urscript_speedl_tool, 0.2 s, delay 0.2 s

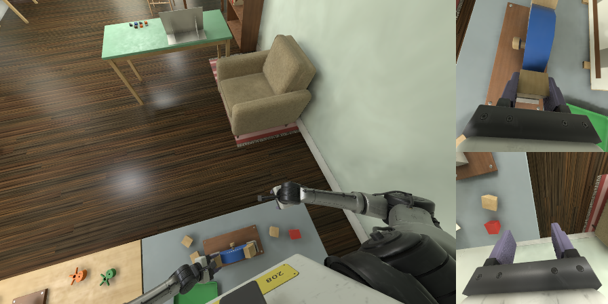R 243 780 95, 0 100 0, -27 0 96, 64. L -58 907 -188, 69 70 19, 27 0 -96, 43. Base. Camera 1008, 0 91 41, 100 0 0

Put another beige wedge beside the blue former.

speedl(in_tool([0.000, 0.000, 0.000, 0.00, 0.00, 0.00]), a=5) # right
rq_move(80) # right
speedl(in_tool([-0.041, -0.003, 0.035, 0.00, 0.00, 0.00]), a=5) # left
rq_move(165) # left
set_base([0.000, 0.000, 0.00])
